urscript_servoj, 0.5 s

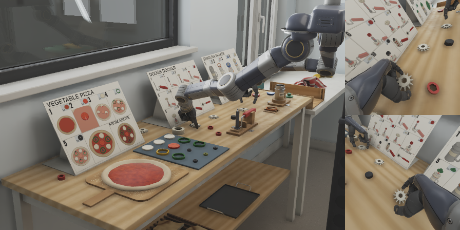R joints 70 53 -81 63 90 -57 -32, 526 -346 58, -11 33 -94, 95 31 0, 35, tips 15 12 124, 15 81 126, 7 43 74, -10 40 66, -21 39 59. L joints 8 56 -57 22 91 -52 -46, 626 47 15, -23 -26 -94, -74 67 0, 35, tips 16 -12 124, 15 -81 125, 6 -44 74, -10 -40 66, -21 -39 60. Torso joints 708. Base. Camera -451 1774 713, 55 -78 -31, -82 -57 0
servoj([1.2204, 0.9279, -1.4158, 1.0961, 1.5738, -0.9878, -0.5612]) # right
rq_move(162) # right
set_thumb([0.015, 0.012, 0.124]) # right
set_index([0.015, 0.081, 0.126]) # right
set_middle([0.007, 0.043, 0.074]) # right
set_ring([-0.010, 0.040, 0.066]) # right
set_little([-0.021, 0.039, 0.059]) # right
servoj([0.1389, 0.9838, -0.9866, 0.3907, 1.5883, -0.9155, -0.7989]) # left
rq_move(161) # left
set_thumb([0.016, -0.012, 0.124]) # left
set_index([0.015, -0.081, 0.125]) # left
set_middle([0.006, -0.044, 0.074]) # left
set_ring([-0.010, -0.040, 0.066]) # left
set_little([-0.021, -0.039, 0.060]) # left
set_torso([0.708])
set_base([0.000, 0.000, 0.0000])

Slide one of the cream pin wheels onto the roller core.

servoj([1.2179, 0.9288, -1.4149, 1.0932, 1.5747, -0.9879, -0.5616]) # right
set_thumb([0.015, 0.013, 0.124]) # right
set_middle([0.007, 0.043, 0.075]) # right
set_ring([-0.010, 0.041, 0.066]) # right
servoj([0.1358, 0.9820, -0.9838, 0.3845, 1.5912, -0.9130, -0.8068]) # left
rq_move(231) # left
set_thumb([0.015, -0.029, 0.125]) # left
set_index([0.015, -0.067, 0.125]) # left
set_base([0.000, 0.000, -0.0001])
